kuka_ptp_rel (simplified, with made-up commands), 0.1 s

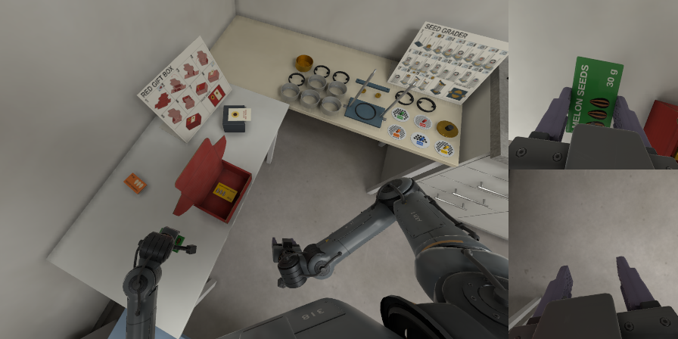R joints 37 37 -121 122 17 -89 116, 184 -128 62, 36 -13 -93, -34 -94 0, 61. L joints -23 15 -4 125 -24 -93 86, 316 279 119, 16 20 -97, 78 -62 0, 57. Torso joints 549. Base. Camera 213 -17 877, 35 -11 -93, -30 -95 0

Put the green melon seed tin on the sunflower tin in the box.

R: PTP_REL {A1 0.02, A2 0.05, A3 -0.01, A4 0.02, A5 0.00, A6 0.01, A7 -0.01}
L: PTP_REL {A1 1.78, A2 1.36, A3 -4.91, A4 0.18, A5 0.30, A6 -1.76, A7 3.87}
L: GRIP(47.1)
